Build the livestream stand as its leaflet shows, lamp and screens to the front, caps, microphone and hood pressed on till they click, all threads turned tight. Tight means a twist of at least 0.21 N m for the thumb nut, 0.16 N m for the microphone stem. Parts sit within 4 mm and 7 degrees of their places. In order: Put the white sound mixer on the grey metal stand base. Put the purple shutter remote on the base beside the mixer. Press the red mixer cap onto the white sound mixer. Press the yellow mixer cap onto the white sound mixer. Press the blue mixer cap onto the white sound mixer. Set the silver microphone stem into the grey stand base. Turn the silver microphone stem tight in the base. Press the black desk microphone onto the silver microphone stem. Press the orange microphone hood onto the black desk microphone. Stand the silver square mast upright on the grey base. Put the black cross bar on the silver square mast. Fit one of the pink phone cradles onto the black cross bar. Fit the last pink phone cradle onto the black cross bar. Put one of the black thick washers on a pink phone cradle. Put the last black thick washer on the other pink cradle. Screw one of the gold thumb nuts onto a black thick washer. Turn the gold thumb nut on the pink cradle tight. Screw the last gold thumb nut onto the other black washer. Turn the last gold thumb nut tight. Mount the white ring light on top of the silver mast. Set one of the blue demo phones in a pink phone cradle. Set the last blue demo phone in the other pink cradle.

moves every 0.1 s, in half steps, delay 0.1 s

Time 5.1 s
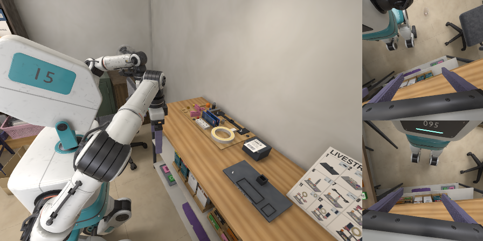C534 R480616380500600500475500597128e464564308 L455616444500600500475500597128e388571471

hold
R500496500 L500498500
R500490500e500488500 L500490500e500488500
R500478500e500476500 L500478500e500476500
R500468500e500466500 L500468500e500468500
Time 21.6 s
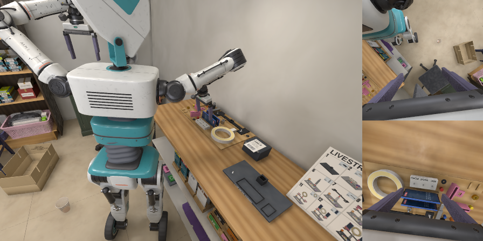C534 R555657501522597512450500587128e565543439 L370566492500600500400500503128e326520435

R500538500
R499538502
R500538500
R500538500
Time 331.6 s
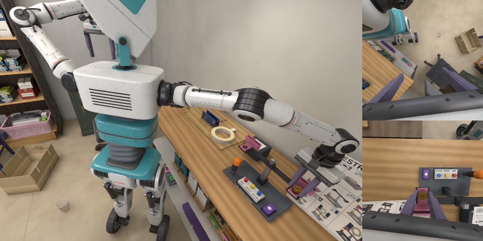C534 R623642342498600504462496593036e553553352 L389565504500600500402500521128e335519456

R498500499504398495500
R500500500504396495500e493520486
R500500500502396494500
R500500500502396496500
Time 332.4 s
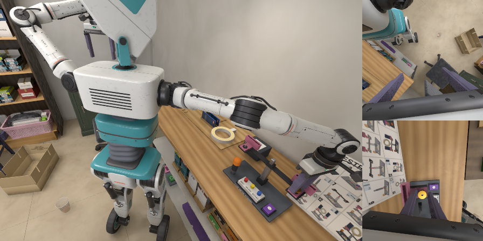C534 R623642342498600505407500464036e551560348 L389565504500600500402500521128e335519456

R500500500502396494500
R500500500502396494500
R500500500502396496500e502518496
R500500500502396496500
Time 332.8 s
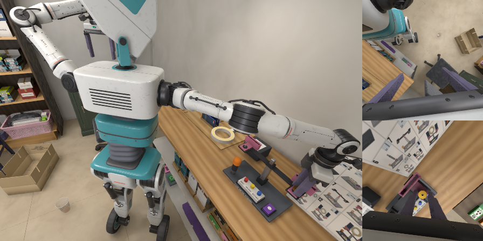C534 R623642342498600505461504408036e551562347 L389565504500600500402500521128e335519456

R502500501502396494500
R500500500502394494500
R500500500502394496500
R500500500502396496500
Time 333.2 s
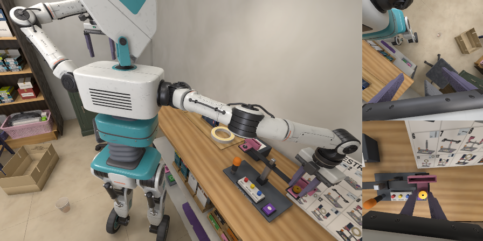C534 R623642342498600505540505409036e550565346 L389565504500600500402500521128e335519456

R500500500502396496500e499512497
R500500500502396494500
R500500500503396497500
R500500500502400496500
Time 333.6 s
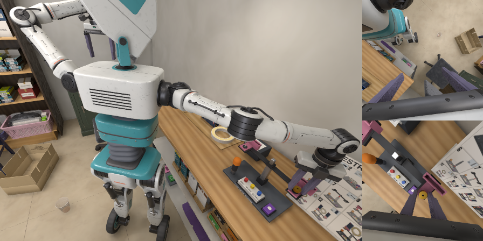C534 R623641342498600504594503466036e550567345 L389565504500600500402500521128e335519456

R500500500502426496500
R500500500501454498500
R500500500500478500500
R500500500500494500500
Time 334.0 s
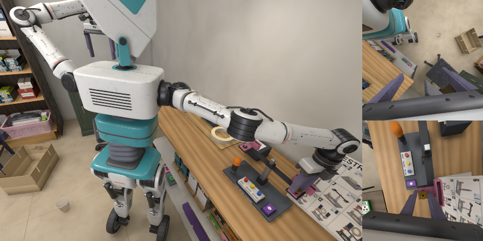C534 R623641342498600504597501522036e550567345 L389565504500600500402500521128e335519456

hold
R500500500500500500487
hold
hold
hold
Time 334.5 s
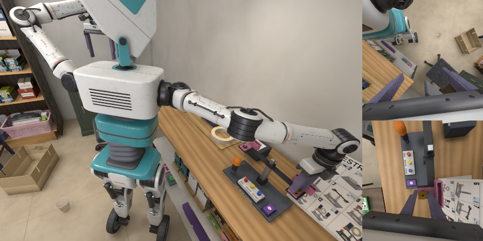C534 R623641342498600504597501525036e550567346 L389565504500600500402500521128e335519456

hold
hold
R500500500500502500500
R500500500500516500500
R500500500499534502500e500506500
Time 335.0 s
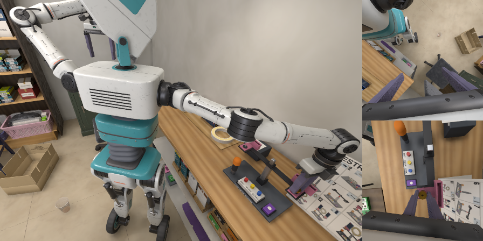C534 R623642342497600504597502523027e550567346 L389565504500600500402500521128e335519456

R500500500499564502500
R500502500498592504500
R500500500498602506500
R502500501498604504500
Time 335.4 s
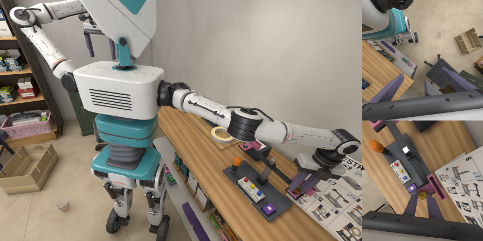C534 R623642342497600505595504468027e550567346 L389565504500600500402500521128e335520456

R500500500497604503500
R500500500496604505500e497494501
R500500500498604504500
R502502501498604504500
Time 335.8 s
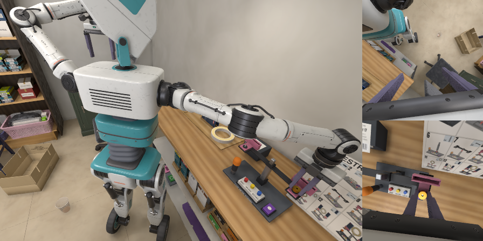C534 R623641342497600505543505410027e551565346 L389565504500600500402500521128e335520456

R500502500498606506500
R500500500496606505500
R500500500496604505500e500494500
R500502500497604503500
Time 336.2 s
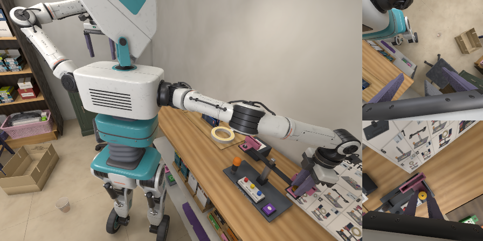C534 R623641342498600505464504407027e551563347 L389565504500600500402500521128e335520456

R500502500498604504500
R500500500498604506500
R502500501498604506500
R500500500498604506500
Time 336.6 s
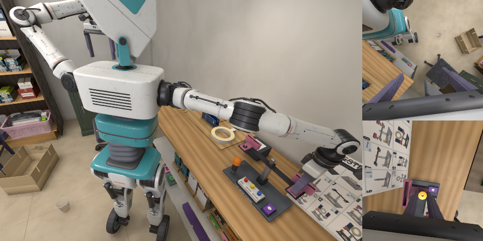C534 R623642342498600505408500461027e551560347 L389565504500600500402500521128e335519456

R500500500498604506500e501488507
R500500500498606506500
R500500500498606506500
R500500500496604505500
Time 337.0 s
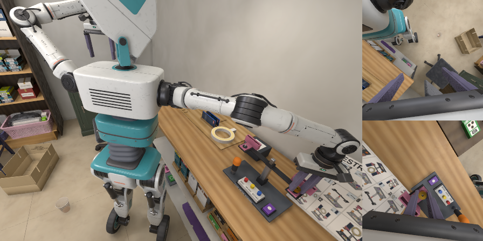C534 R623642342498600505408496540027e552557349 L389565504500600500402500521128e335519456

R500500500496604505500e503488508
R500502500498600504500
R500502500499574502500
R500500500499546502500
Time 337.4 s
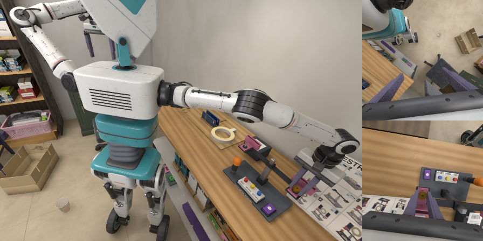C534 R623642342498600504461495592027e553554351 L389565504500600500402500521128e335519456

R500500500499522502500
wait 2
R500500500500500500510
R500500500500500500509
hold
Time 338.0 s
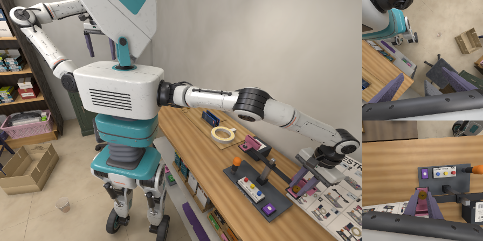C534 R623642342498600504474495597027e554553352 L389565504500600500402500521128e335519456

hold
R500500500498498499500
R500500500501486498500
R500500500501466498500
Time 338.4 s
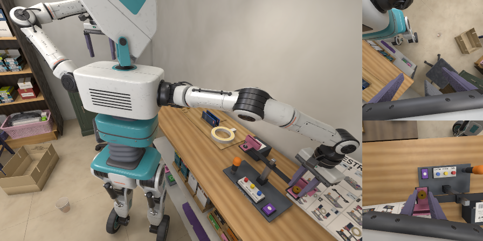C534 R623642342498600504474496596036e553553352 L389565504500600500402500521128e335519456

R500500500501436498500
R500500500502408496500
R500500500502398494500e492520483
R500500500502396494500
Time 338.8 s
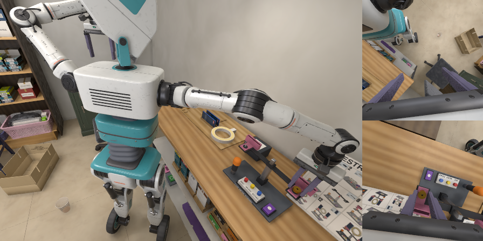C534 R623642342498600504433496574036e553555351 L389565504500600500402500521128e335519456

R500502500502396496500
R500500500502396496500
R502500501502396494500
R501500498502396494500
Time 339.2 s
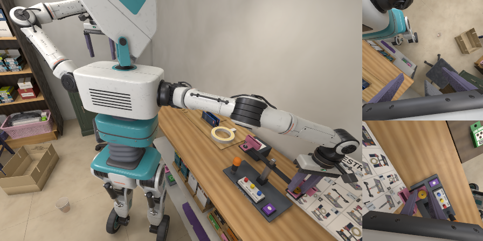C534 R623642342498600505400498503036e552558349 L389565504500600500402500521128e335519456

R500500500502396496500e496516494
R500500500502396496500
R500500500502396496500
R500500500502396494500
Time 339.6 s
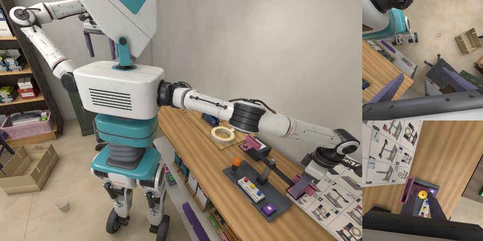C534 R623642342498600505428502430036e551561347 L389565504500600500402500521128e335519456

R500500500502396494500
R500500500502396496500e500520496
R500500500502396496500
R500500500504396495500
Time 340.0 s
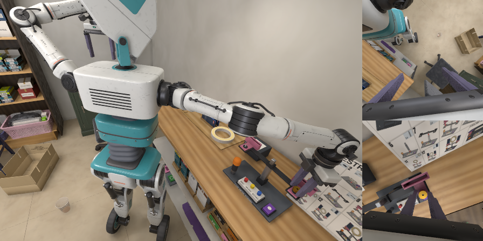C534 R623642342498600504501504400036e551564346 L389565504500600500402500521128e335519456

R500500500503396497500
R500500500502396496500
R499500502502394494500
R500500500502394494500
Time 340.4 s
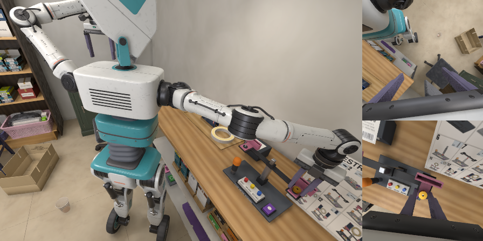C534 R623642342497600505572505431036e551566346 L389565504500600500402500521128e335519456

R500500500502396496500
R500500500502402496500e501512498
R500500500502426496500
R500500500501452498500
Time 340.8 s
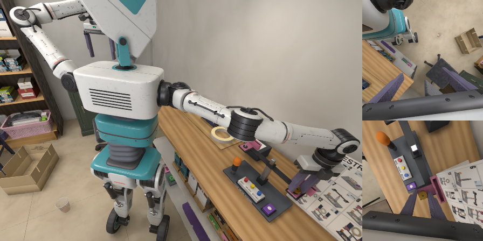C534 R623642342498600504600502503036e550568345 L389565504500600500402500521128e335519456

R500500500500476500500
hold
hold
R500500500500502500487
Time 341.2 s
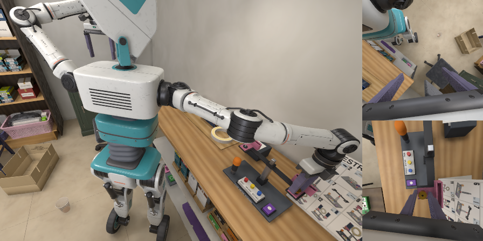C534 R623642342497600504597501526036e550568345 L389565504500600500402500521128e335519456

hold
hold
hold
R500500500500502500500
R500500500500514500500
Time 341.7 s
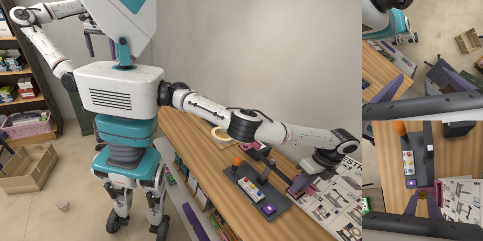C534 R623642342498600504597501525027e550568345 L389565504500600500402500521128e335519456

R500502500499534502500
R500502500499566502500
R500500500498592504500
R500500500498602504500e500496500
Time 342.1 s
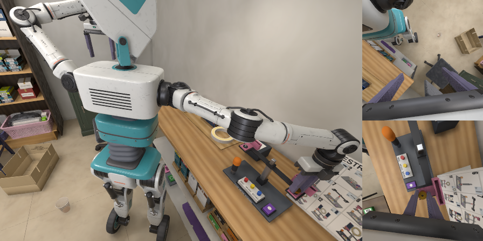C534 R623642342498600504600503497027e550567346 L389565504500600500402500521128e335519456

R500500500498604504500
R500500500498604504500
R500500500498604506500
R500500500498604506500e501494503
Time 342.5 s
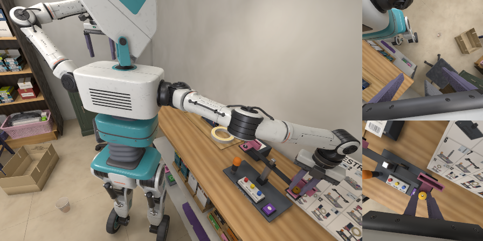C534 R623642342498600505568505427026e550566346 L389565504500600500402500521128e335519456

R502502501498604506500
R500502500496604505500
R500502500497604503500
R500500500497604503500e496492498
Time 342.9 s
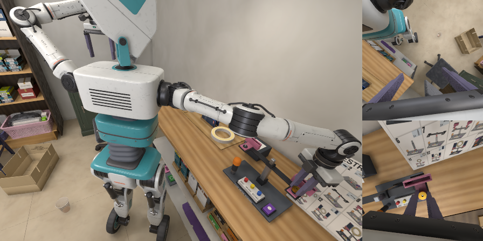C534 R623642342497600505494505400026e551564347 L389565504500600500402500521128e335519456

R502500501498604506500
R501502503498604506500
R499502502497606503500
R499502502497606503500
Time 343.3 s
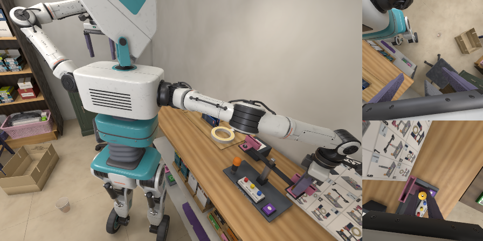C534 R623642342498600505424501435026e551562347 L389565504500600500402500521128e335520456

R499500502498604506500e505494504
R501502503498604506500
R501502503498604504500
R501500503498604504500
